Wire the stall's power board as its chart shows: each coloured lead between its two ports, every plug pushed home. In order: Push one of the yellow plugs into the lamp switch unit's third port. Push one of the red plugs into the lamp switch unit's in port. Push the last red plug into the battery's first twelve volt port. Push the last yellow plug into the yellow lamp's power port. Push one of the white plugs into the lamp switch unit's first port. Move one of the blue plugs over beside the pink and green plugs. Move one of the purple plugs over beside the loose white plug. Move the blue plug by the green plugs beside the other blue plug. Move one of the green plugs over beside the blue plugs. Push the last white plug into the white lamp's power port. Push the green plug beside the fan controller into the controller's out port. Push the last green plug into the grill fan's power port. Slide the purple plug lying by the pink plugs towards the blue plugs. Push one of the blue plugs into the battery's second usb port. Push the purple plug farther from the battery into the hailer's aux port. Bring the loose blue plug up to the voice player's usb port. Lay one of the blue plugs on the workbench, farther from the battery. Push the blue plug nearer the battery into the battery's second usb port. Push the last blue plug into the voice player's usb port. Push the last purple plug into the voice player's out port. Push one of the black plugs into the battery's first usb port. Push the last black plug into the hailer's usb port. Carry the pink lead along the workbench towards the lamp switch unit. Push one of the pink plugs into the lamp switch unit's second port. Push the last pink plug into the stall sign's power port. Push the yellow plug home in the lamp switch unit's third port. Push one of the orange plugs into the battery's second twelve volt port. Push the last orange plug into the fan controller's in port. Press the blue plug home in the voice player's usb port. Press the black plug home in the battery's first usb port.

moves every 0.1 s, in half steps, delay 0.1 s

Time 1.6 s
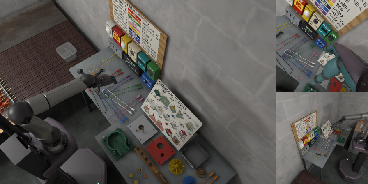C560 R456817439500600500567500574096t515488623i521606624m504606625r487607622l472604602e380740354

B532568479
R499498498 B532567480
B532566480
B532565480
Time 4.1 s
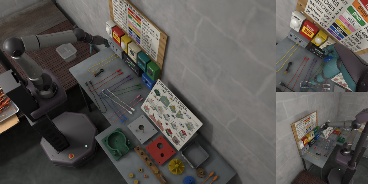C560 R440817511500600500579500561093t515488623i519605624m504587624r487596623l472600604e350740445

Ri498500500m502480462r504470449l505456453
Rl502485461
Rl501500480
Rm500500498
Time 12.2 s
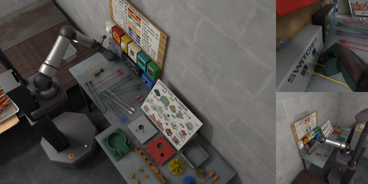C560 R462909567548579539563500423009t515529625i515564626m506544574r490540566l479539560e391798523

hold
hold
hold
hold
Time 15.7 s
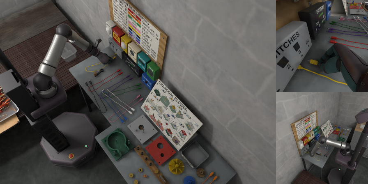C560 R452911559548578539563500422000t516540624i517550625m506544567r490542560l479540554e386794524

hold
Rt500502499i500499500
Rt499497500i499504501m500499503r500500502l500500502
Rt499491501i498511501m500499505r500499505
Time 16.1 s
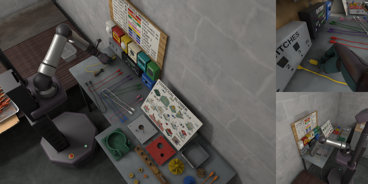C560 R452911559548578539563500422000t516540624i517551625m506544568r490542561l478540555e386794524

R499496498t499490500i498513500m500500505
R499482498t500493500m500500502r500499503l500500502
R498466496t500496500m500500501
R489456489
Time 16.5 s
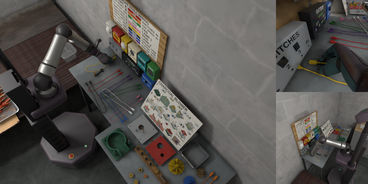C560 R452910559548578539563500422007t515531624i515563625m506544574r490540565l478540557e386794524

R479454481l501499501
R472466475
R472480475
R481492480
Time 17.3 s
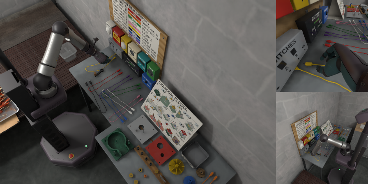C560 R447903554548578539563500422010t515529624i515564625m507544574r490540566l479539559e383786521

R509504505500492500500
R521510513500484500500
R531516522500478500500
R536518524501476502500
R537520526501474502500
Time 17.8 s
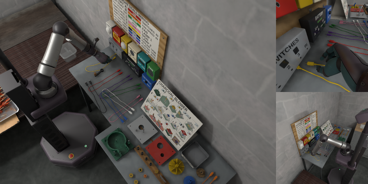C560 R449904557546579542567500426010t515529624i515564625m507544574r490540566l479539559e383787522

R537522526500474500500e510526509
R531528522500480500500e508534514
R522530517
R513522510
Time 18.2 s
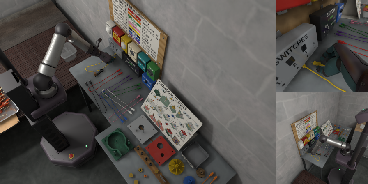C560 R455908561539579547577500436010t515529624i515564625m507544574r490540566l479539559e386791523

hold
hold
hold
Rt499500500
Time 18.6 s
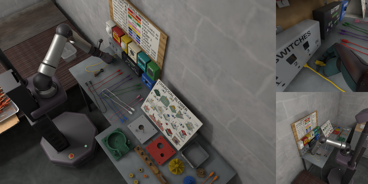C560 R456911563538579548578500437010t515529624i515564625m507544574r490540566l479539559e386794524

hold
Rt499505500i500496500
hold
Rt499505500i500496500
Rt499506499i500496500
Ri500496500
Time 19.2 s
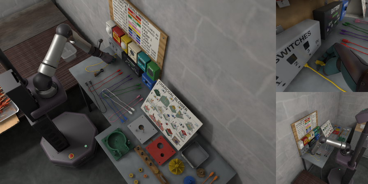C560 R456911563538579548578501437005t516532625i516560625m507543574r490540566l479539559e386794524

Rt499505500i501495500
Rt499506498i501495498
Rt500515494i502486494m500500497r500500498l500500498
Rt502524490i504478490r500500497
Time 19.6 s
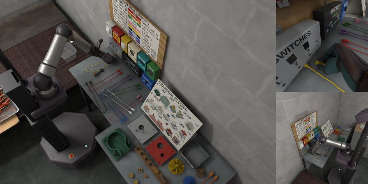C560 R456911563538579548578500437001t516534625i516558626m507543574r490540566l479539559e386794524

Rt502525490i505478490m500500497r500500497l501500497
Ri504477490m500500497r500500497
Rm500500497r500500497l501501498
Rt501524490m500500497r500500497l500500498
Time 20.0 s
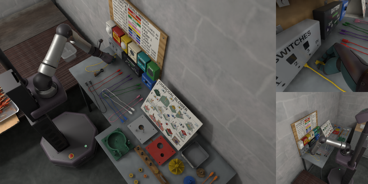C560 R456911563538579548578500437000t517536624i516557625m507544570r490540562l479539556e386794524

Ri503477489m500500497r500500497l500500498
hold
Rm500500497r500501497l500501498
R498496496
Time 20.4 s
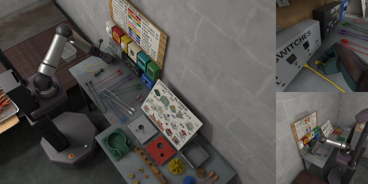C560 R456911563538579548578500437000t517536624i517557625m507544566r490540559l479540554e386794524

R496476495
R493454494503502503500t502524490m500501498r500501499l500501499
R493448494510508509500t502517494i501484493
R493458494518516516500t502510496i500490496r499501499l500501499
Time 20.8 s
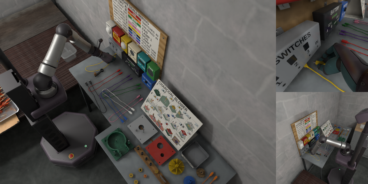C560 R456909562538579548578501437000t515536624i517557625m507544564r490541557l478541552e386792523

R496474495523520523500t502510497r499501499
R496482495523522525500r500502499
R496486495524524527500
R495486498526524526500
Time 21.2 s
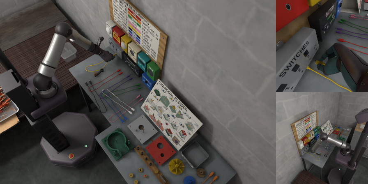C560 R455903562535577553571515431001t516535624i516557625m507545563r490542556l478542551e389785518

R503488503522520521500
R509490507518514516500
R511492506
hold
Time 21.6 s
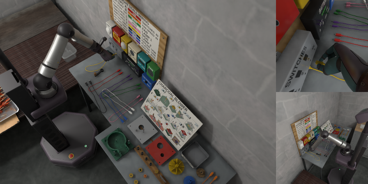C560 R455902563532575558560532426001t516535624i516557625m507545563r490543556l478542551e394781513

hold
R500498500
hold
hold
hold
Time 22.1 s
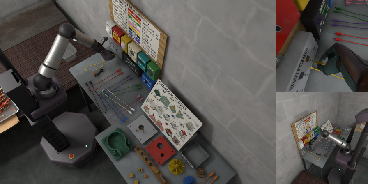C560 R456901564531574559558534426001t516535624i516557625m507545563r490543556l478542551e396781512

hold
R504498500499504503500
R510500504497506503500
R513500505
R512500504497504503500
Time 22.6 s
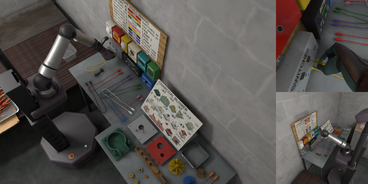C560 R457901564532575558556534425001t516535624i516557625m507545563r490543556l478542551e397782512

R507498506499506503500
R504496505500510500500
R503496507500510500500t503513496
R505498507500510500500t503515495i502487495
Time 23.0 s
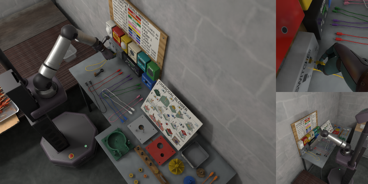C560 R458901565533576556553534422001t515535624i516557625m507545563r490543556l478542551e399783511

R506498508t504518494i503484494
R508498508t504520492i503481492
R507498506502502499500t505522491i504479491
Rt505523490i504477489
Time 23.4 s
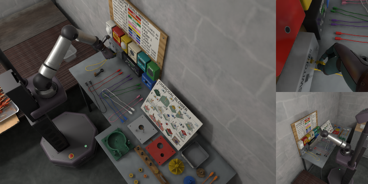C560 R458901566535576555550534421000t515537624i516558625m507545563r490543556l478542551e399784512

Ri505476489
hold
hold
hold
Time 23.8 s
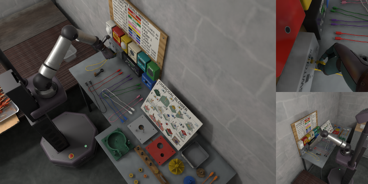C560 R458901566535576555550534420000t515537624i516558625m507545563r490543556l478542551e399784512

R506498504t506528487i506471485
R507498506502502499500t507529486i507470484
R508496508i507469484
R508496510502504499500t507529486
R509496511
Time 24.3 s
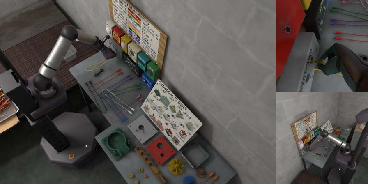C560 R458901566535576554549534420000t515538623i516558625m507545563r490543556l478542551e399785512

R512496512502504499500
R512496512
R512496512
R511498511
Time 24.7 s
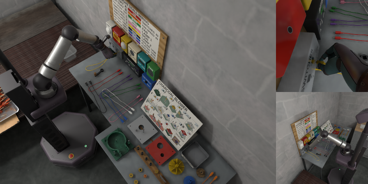C560 R459901567537576554547534419000t515538623i516558625m507545563r490543556l478542551e400785512

R508496510502500499500
hold
hold
hold
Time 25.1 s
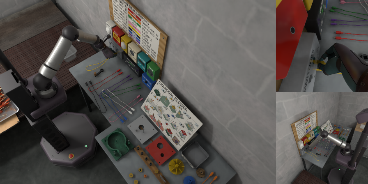C560 R459901567537576553547534419000t514538623i516558625m507545563r490543556l478542551e400786512

R503498503500500500500t505515495i503483494
R500500496500498500500t501500500i500499500
R500500494503490497500t500498500i500502500
R497498493506482493500t500496500i499503500e480486504
R487484484504482494500t501494500i500504499m500500502r500499502l500499501e471472499
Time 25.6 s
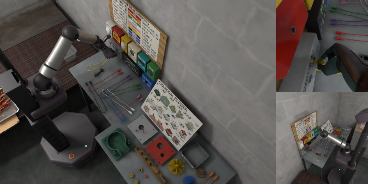C560 R460901567536576554549534420002t514536623i515561626m507545563r490543556l478542551e400786512

R474468474t501494500i500504499m500497504r500496503l501497503
R463452453499494498500t501496501i500502500m500499507r500499505l500499504
R461446432497498497500m500500504r500499504l500499503
R476458406491500493500m500500503l500501504
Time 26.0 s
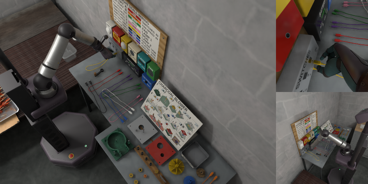C560 R456897563534574557555534424009t515530624i515565625m507543568r490541560l478540554e395780511

R498474386486500488500i500499500m500500502r499501504l501499504
R517490374481500486500r500501504l501499504
R526498370480498484500m499500502r500500502
R527502367479498485500m499500502r500499501
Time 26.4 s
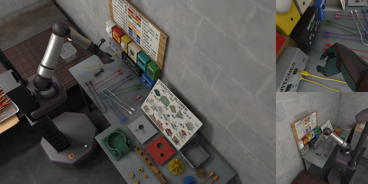C560 R455893546538576552557525422009t515530624i515565626m507543570r490541565l479539559e390772507

R528508369478498483500m500500502r500499501e489504511
R529526377478498483500m500500502
R527544393478498483500r500500501
R523554421481500486500m500501502
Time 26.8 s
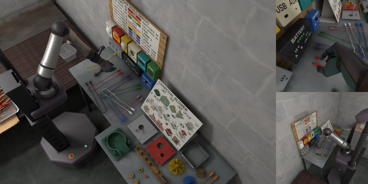C560 R460895526544578544560510421009t515530624i515565626m506543573r490540566l479539560e389771508

R516554450485500489500m500501501
R509538475
hold
hold
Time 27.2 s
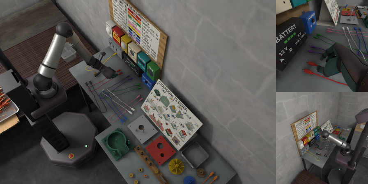C560 R463903518548579537560501420009t515530624i515564626m506544574r490540566l479539560e392780513

hold
hold
R514508507
R527518519
R539528527
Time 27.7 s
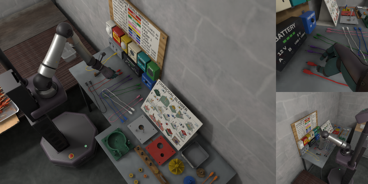C560 R463903518549579537560500420009t515530624i515564626m506544574r490540566l479539560e392781514

R542534528
R533534523
R524532516
R512524508
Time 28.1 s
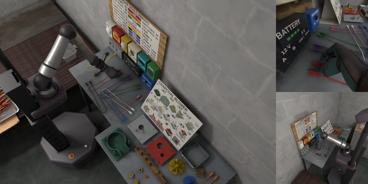C560 R470908522549579537560500420009t515530624i515564626m506544574r490540566l479539560e396787516

hold
hold
hold
Rt499499500
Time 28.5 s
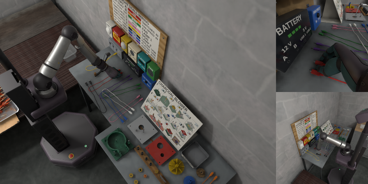C560 R471911523549579537560500420009t516530624i515564626m506544574r490540566l479539560e397790517

hold
Rt499504500i500495500
hold
Rt499505500i500494500
Rt499505500i501493500
Rt499505500i501493500
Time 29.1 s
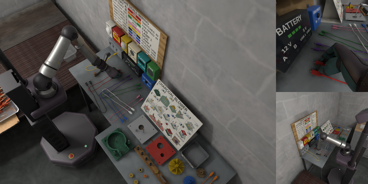C560 R471911523549579537560500420004t516533625i516561626m506544574r490540566l479539560e397790517

Rt499505500i501492499
Rt500509497i502488496m500500499r500500499l500500499
Rt501518493i503479491m500500497r500500497l500500497
Rt502526488i505473486l501500497
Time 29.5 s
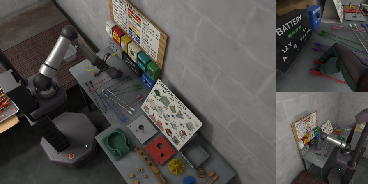C560 R471911523549579537560500420001t516535625i516557627m506544574r490540566l479539559e397790517

Ri505474487m500500497r500500497l501501497
Rt502525489i505475488m500500497r500500497l501501497
Rm500500497r500500497
Rm500500497r500500497l500500498
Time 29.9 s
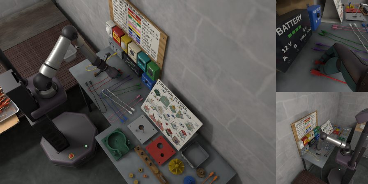C560 R471911524549579537560500420000t516536624i516556626m506544570r490540562l479540555e397790517

hold
R499498498m500500497r500501497l500500498
R497480497
R492456497m500500497l500501498
R486422508t501521491i504478490r499501499
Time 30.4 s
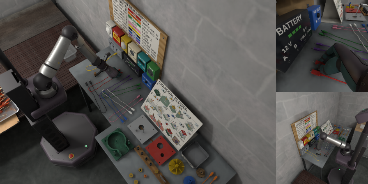C560 R471911524549579537560500420000t516536624i516556626m506544566r490541557l479540552e397790517

R478404524t500514495i502485494m500501498r499501499l500501499
R467412555500498500500t500512497i502488496m500501498l500501499
R457434585t501513496i502487495r500501499
R451462607t502516495i503484494
